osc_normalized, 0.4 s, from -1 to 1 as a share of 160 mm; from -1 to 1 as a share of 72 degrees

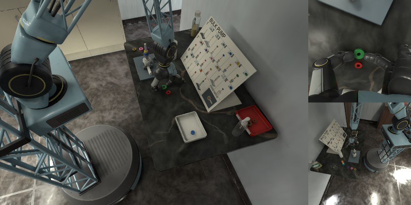R 565 -42 755, 0 0 -100, 100 -2 0, 24, tips 0 -26 158, 30 112 167, 0 21 160, -30 112 167. Camera 202 -561 1551, 27 48 -83, 84 -54 -4

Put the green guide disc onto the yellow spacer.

[0.000, 0.045, 0.223, 0.000, -0.004, 0.021, 0.88, 0.000, 0.000, 0.000, 0.000, -0.008, 0.009, 0.000, 0.000, 0.000, 0.000, -0.045, 0.030]
